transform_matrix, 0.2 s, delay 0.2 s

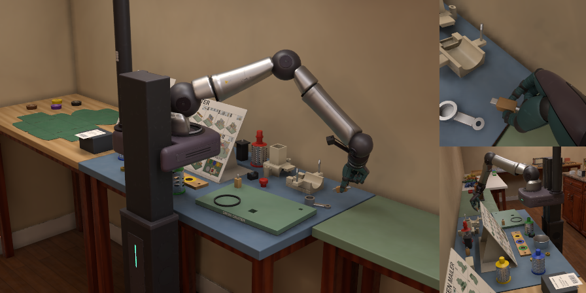R 462 -374 951, -12 26 -96, 95 30 -4, 7, tips 15 31 124, 15 62 125, 7 45 65, -10 41 58, -22 41 52. Base. Camera -1184 -1457 1759, 66 68 -32, 72 -70 0
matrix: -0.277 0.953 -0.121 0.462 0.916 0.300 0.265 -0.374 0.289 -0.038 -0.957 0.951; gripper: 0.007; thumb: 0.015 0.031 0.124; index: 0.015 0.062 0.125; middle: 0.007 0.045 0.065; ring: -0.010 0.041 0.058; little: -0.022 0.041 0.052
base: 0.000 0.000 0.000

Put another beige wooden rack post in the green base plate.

matrix: -0.235 0.971 -0.042 0.441 0.970 0.231 -0.080 -0.430 -0.068 -0.059 -0.996 0.987; gripper: 0.000; thumb: 0.016 0.036 0.123; index: 0.016 0.057 0.124; middle: 0.007 0.045 0.064; ring: -0.010 0.042 0.057; little: -0.021 0.042 0.051
